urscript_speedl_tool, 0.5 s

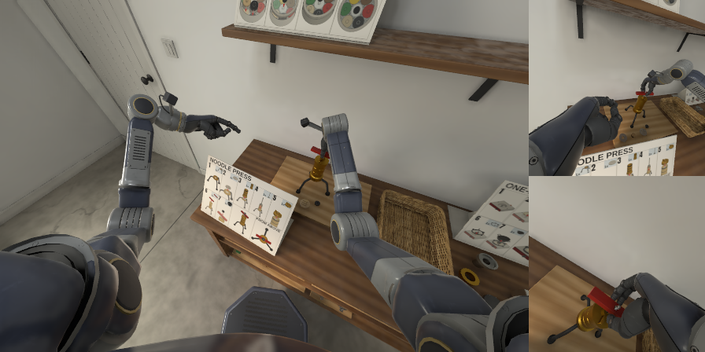R 257 532 549, 0 100 -1, 52 1 85, 23, tips 15 28 124, 24 66 125, 6 65 125, -10 43 56, -22 42 51. L -129 394 452, 64 69 -34, -47 0 -88, 0, tips 33 -78 95, 28 -110 122, 5 -40 64, -10 -37 59, -22 -37 55. Base. Head 7 52. Camera 802, 0 79 62, 100 0 0

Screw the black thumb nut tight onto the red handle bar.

speedl(in_tool([-0.001, 0.001, 0.000, 0.00, 0.00, 0.00]), a=5) # right
rq_move(186) # right
set_thumb([0.000, -0.003, 0.000]) # right
set_index([0.000, 0.002, 0.000]) # right
set_middle([0.000, 0.004, 0.000]) # right
set_ring([0.000, -0.009, 0.012]) # right
set_little([-0.001, -0.005, 0.008]) # right
speedl(in_tool([0.000, 0.000, 0.000, 0.00, 0.00, 0.00]), a=5) # left
rq_move(255) # left
set_thumb([0.000, 0.000, 0.000]) # left
set_index([0.000, 0.000, 0.000]) # left
set_middle([0.000, 0.000, 0.000]) # left
set_ring([0.000, 0.000, 0.000]) # left
set_little([0.000, 0.000, 0.000]) # left
set_base([0.000, 0.000, 0.000])
set_head([0.00, 0.00])
